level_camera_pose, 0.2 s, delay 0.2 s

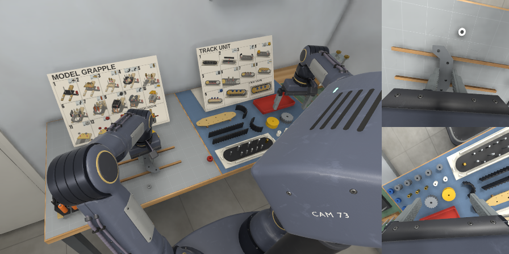R 426 588 676, 0 100 0, -100 0 -6, 110. L -143 714 480, 0 100 0, -89 0 -46, 27. Base. Camera 749, 3 73 68, 100 -4 0
R607647419500600500400500494110 L464678370500600500411500454027 B500500500

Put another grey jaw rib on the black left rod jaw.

L447665359500600500410500456000
